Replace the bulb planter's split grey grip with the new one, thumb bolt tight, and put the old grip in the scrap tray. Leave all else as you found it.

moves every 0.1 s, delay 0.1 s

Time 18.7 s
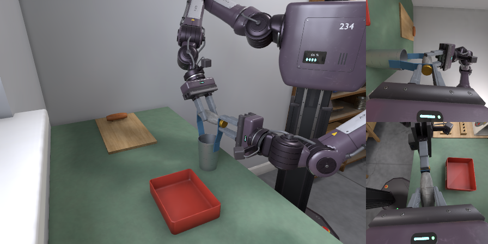C523 R523576425533580451417499444032e519480524 L530574414444502583503400504026e636531371

hold
L502498500503499498500
L502498500513499482500
L502498500524500465500
L503499500529500458500
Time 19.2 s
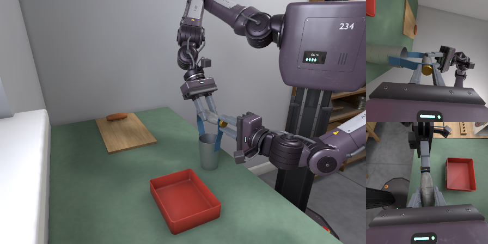C523 R523576425533580450417499444032e519480524 L530574414444502583476404485026e638532370

L503499500530499457500
L502499500530499457500
L502499500530499457500
L502499500530499457500
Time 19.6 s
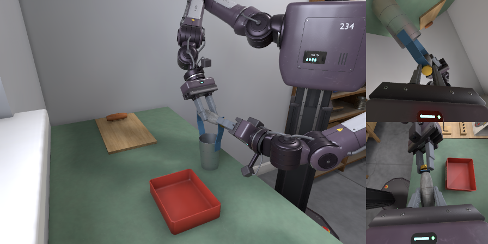C523 R523576425533580450417499444032e519480524 L530574414444501583426454450026e642535369

L502499500529499457500
L502498500529499457500
L502498500530499457500
L502498499530499458500
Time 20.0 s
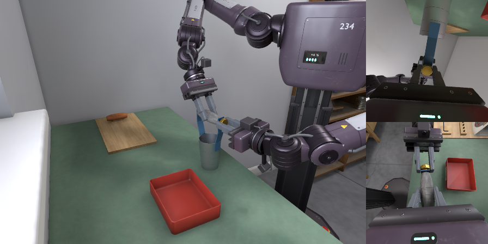C523 R523576425533580450417499444032e519480524 L530574414444501583422533446026e645539369

L502498499529499458500
L502498499529500458500
L501499500529499458500
L501499500529499457500
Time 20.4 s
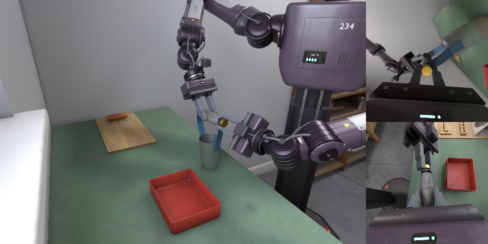C523 R523576425533580450417499444032e519480524 L530574414444501583465590475026e646543371

L502499500529499457500
L502499499529499457500
L501499499529500457500
L501499499529500457500
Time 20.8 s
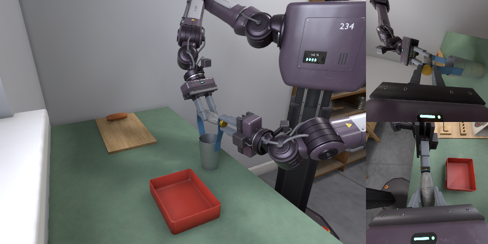C523 R523576425533580450417499444032e519480524 L530574414444501583530593520026e646548373

L502499500528499457500
L502499500528499458500
L502499500529500458500
L502499500530500457500
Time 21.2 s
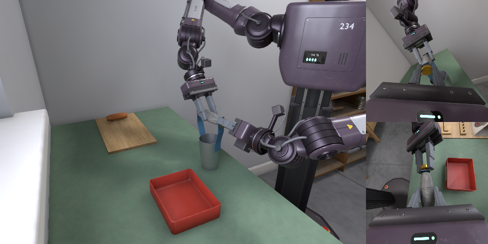C523 R523576425533580450417499444032e519480524 L530574414443501582576540552026e644552377

L502499500529500457500
L502499500529500458500
L502499500529500458500
L502499500530500457500
